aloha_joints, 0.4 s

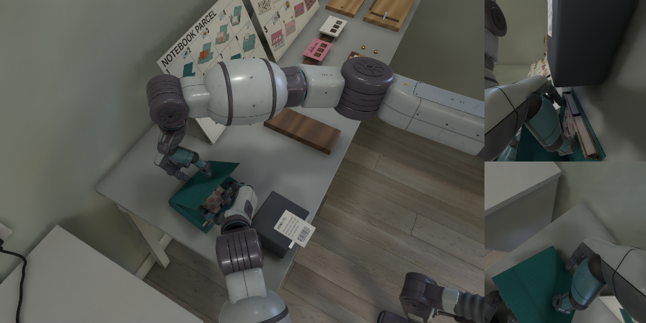R joints 122 9 -79 52 81 -95 28, 884 23 80, -58 -14 -81, 78 19 -59, 44, tips 23 13 153, 21 101 157, 9 54 93. L joints 77 38 -41 111 65 -52 -71, 800 41 42, 77 -17 -61, 20 98 -2, 54, tips 17 -7 153, 20 -109 154, 9 -54 91. Torso joints 286. Base. Camera 575 375 836, 24 -49 -84, -89 -45 1
[1.349, 0.662, -0.719, 1.935, 1.128, -0.910, -1.233, 0.46, 0.017, -0.007, 0.153, 0.020, -0.109, 0.154, 0.009, -0.054, 0.091, 2.130, 0.163, -1.379, 0.902, 1.405, -1.660, 0.487, 0.37, 0.023, 0.013, 0.153, 0.021, 0.101, 0.157, 0.009, 0.054, 0.093, 0.286, 0.000, 0.000, 0.000]

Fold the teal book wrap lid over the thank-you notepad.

[1.348, 0.660, -0.722, 1.926, 1.136, -0.911, -1.238, 0.45, 0.021, -0.007, 0.154, 0.021, -0.108, 0.155, 0.009, -0.054, 0.091, 2.117, 0.136, -1.382, 0.833, 1.383, -1.632, 0.444, 0.40, 0.021, 0.011, 0.153, 0.021, 0.104, 0.155, 0.008, 0.054, 0.093, 0.286, 0.000, 0.000, 0.000]
